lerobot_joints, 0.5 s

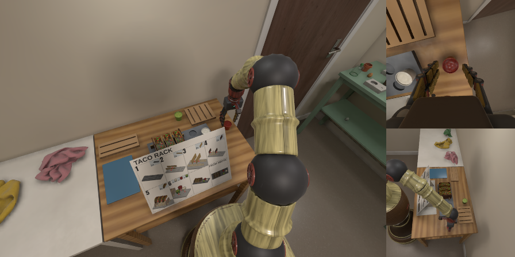R joints 19 30 26 80 0 44 -16, 639 -205 73, 0 0 -100, -5 -100 0, 66. Torso joints 255. Base. Camera 51 170 888, 58 -15 -80, -26 -97 0
{"j1.pos": 18.7, "j2.pos": 29.7, "j3.pos": 25.9, "j4.pos": 80.3, "j5.pos": 0.2, "j6.pos": 43.6, "j7.pos": -16.1, "grip.pos": 50, "t1.pos": 255.0, "forward.pos": 0.0, "left.pos": 0.0, "turn_left.pos": 0.0}

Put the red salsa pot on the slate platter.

{"j1.pos": 18.7, "j2.pos": 32.1, "j3.pos": 26.9, "j4.pos": 79.4, "j5.pos": 0.2, "j6.pos": 41.3, "j7.pos": -16.1, "grip.pos": 34, "t1.pos": 255.0, "forward.pos": 0.0, "left.pos": -0.1, "turn_left.pos": 0.0}
